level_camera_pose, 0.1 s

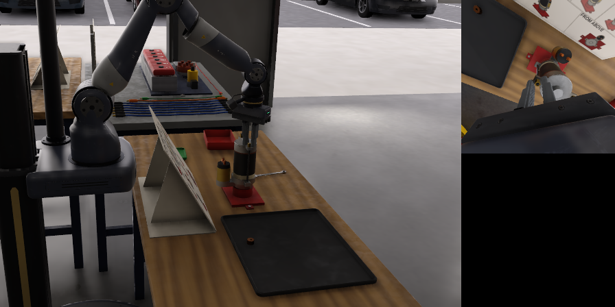R 84 572 1567, -1 100 0, -86 -1 52, 17. Base. Camera 783, 2 36 93, 100 -4 0
R521643642499600500414499552017 B500500500

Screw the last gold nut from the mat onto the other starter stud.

R521643642499600500401499511017
